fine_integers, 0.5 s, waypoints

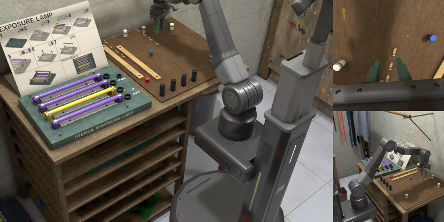R 693 -90 89, 0 1 -100, -30 95 1, 34. Base. Camera -714 1057 1135, 57 -50 -65, -62 -78 5
69276,-9007,8940,4835,-31036,-88,3357,0,0,0

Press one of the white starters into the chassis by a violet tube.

76336,-22810,8377,230,-31446,-60,3357,-7,-3,0
